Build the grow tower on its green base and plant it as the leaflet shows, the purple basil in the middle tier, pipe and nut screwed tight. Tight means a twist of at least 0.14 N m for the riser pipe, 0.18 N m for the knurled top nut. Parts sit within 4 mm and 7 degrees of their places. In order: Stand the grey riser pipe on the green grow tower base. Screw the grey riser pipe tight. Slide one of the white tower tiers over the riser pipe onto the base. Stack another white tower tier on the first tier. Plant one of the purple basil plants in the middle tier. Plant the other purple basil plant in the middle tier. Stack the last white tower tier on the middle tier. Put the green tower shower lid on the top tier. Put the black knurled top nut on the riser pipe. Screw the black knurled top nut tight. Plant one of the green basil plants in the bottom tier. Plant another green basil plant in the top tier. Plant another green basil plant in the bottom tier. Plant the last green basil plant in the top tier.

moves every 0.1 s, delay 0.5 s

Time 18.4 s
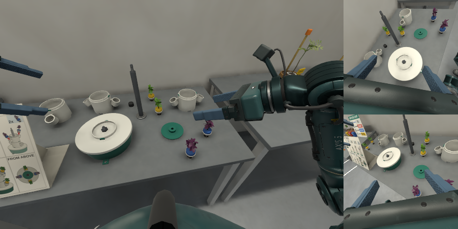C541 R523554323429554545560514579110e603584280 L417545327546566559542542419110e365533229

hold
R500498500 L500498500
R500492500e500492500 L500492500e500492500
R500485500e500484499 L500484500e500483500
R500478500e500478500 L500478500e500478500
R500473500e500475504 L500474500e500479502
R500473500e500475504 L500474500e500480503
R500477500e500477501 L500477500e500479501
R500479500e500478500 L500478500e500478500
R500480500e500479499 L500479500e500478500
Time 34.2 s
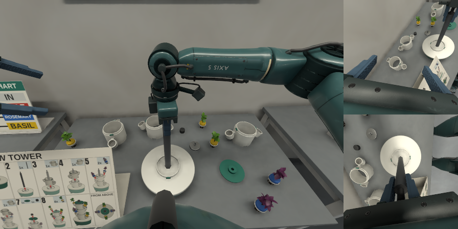C541 R496579323501600499516499401024e570525313 L417545327546566559541542419110e365533229

R500500500500477500500
R500500500500456499500
R500500500500444499500
R500500500500442500500
R500500500500442500500
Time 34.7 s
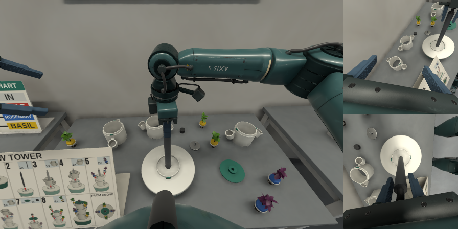C541 R496579323501600500518500402036e570525313 L417545327546566559542542419110e365533229

R500500500500442500500
R500500500500442500500
R500500500500442500500
R500500500500442500500
R500500500500442500500
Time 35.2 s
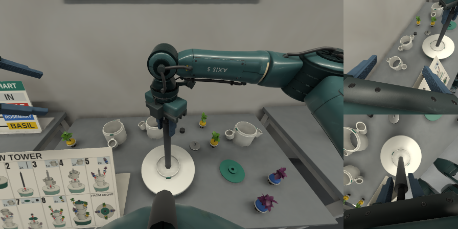C541 R496579323501600500589499455036e570528314 L417545327546566559542542419110e365533229

R500500500500442500500
R500500500500443500500
R500500500500442500500
R500500500500442500500
R500501500500443500500
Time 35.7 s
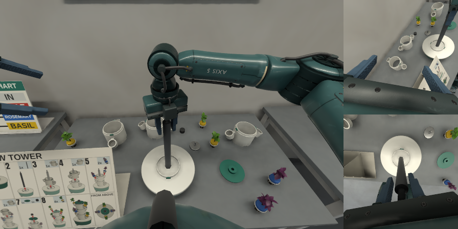C541 R496579323501600499583500555036e570530314 L417545327546566559542542419110e365533229

R500501500500443500500e499499500
R500500500500442500500
R500499500500442500500
R500500500500442500500
R500500500500442500500
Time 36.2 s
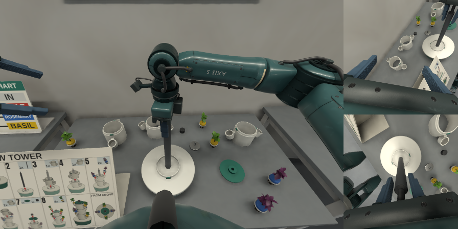C541 R496579323501600499494501600036e570532314 L417545327546566559542542419110e365533229

R500500500500442500500
R500500500500442500500
R500500500500442500500
R500500500500442500500
R500500500500442500500
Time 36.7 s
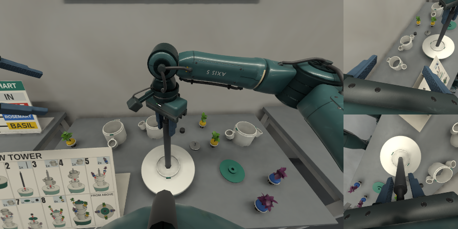C541 R496579323501600499411501545036e570533314 L417545327546566559542542419110e365533229

R500500500500442500500
R500500500500442499500
R500501500500446499500
R500500500500465500500
R500500500
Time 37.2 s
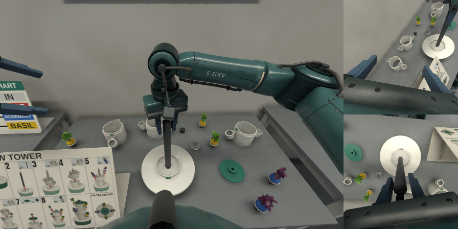C541 R496579323500600499416500445036e570534314 L417545327546566559542542419110e365533229

hold
R500500500500500500482
hold
R500500500
hold
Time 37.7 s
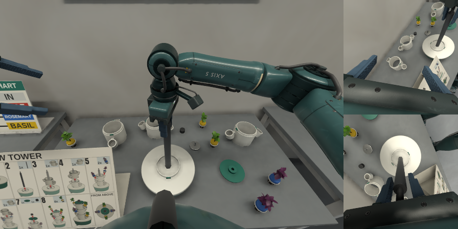C541 R496579323501600499474499403036e569535314 L417545327546566559542542419110e365533229

hold
hold
R500500499500500500493
R500500499500500500504
hold
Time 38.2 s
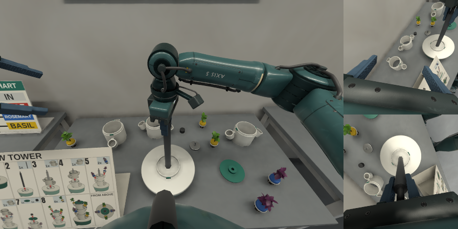C541 R496579323501600499474500403024e569535314 L417545327546566559542542419110e365533229

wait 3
R500500499500523500500
R500500499500547500500
R500500499500558500500
R500500499500558500500
R500500499500558500500
R499500499500559500500e499495500
R499500499500559500500
R499500498500559500500
R499500498500559500500
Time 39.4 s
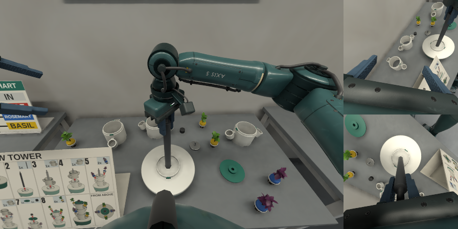C541 R496579323501600499422500437024e570535314 L417545327546566559542542419110e365533229

R498500498500558500500
R498500498500559500500
R498500499500558500500
R498500499500559500500
R498500499500559500500
